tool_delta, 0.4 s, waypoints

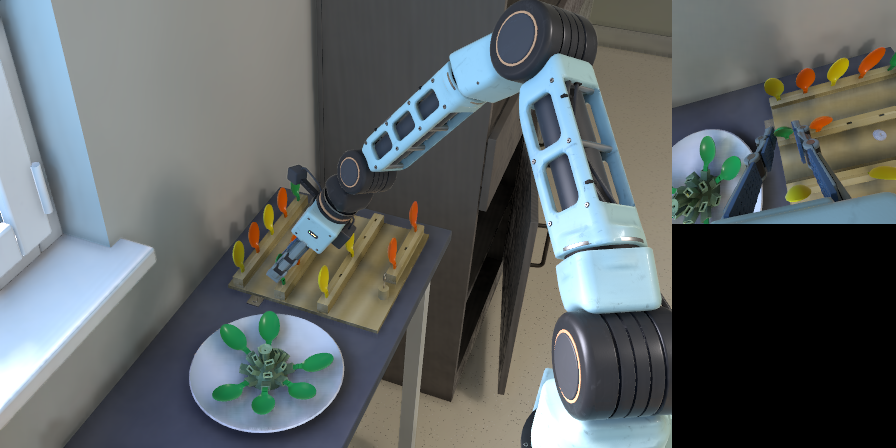R -95 900 1018, -49 84 22, 40 0 92, 30. Base. Camera 968, 0 62 78, 100 0 0

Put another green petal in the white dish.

R542488415502486536499
